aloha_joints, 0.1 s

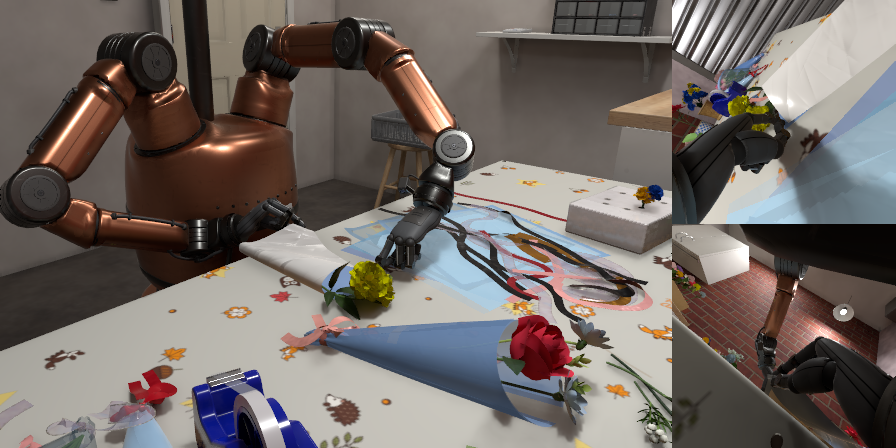R joints 81 103 23 123 -103 -64 -54, 349 -58 775, 86 43 -29, 26 13 96, 0, tips 10 36 105, 14 42 105, 5 37 58, -8 35 51. L joints -13 81 -16 53 50 52 -111, 584 -59 753, 1 -9 -100, -3 100 -9, 0, tips 27 -65 80, 24 -92 102, 4 -34 54, -9 -32 49. Torso joints 71. Camera 1054 -745 1148, -62 70 -35, 74 67 1
[-0.230, 1.418, -0.280, 0.924, 0.869, 0.907, -1.936, 0.00, 0.027, -0.065, 0.080, 0.024, -0.092, 0.102, 0.004, -0.034, 0.054, -0.009, -0.032, 0.049, 1.411, 1.790, 0.399, 2.148, -1.791, -1.113, -0.940, 0.00, 0.010, 0.036, 0.105, 0.014, 0.042, 0.105, 0.005, 0.037, 0.058, -0.008, 0.035, 0.051, 0.071]

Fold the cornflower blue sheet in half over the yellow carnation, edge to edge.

[-0.230, 1.420, -0.281, 0.923, 0.868, 0.907, -1.935, 0.00, 0.027, -0.065, 0.080, 0.023, -0.092, 0.103, 0.004, -0.034, 0.054, -0.009, -0.032, 0.050, 1.418, 1.813, 0.405, 2.146, -1.777, -1.115, -0.971, 0.00, 0.013, 0.043, 0.103, 0.015, 0.036, 0.103, 0.005, 0.037, 0.058, -0.008, 0.034, 0.052, 0.071]
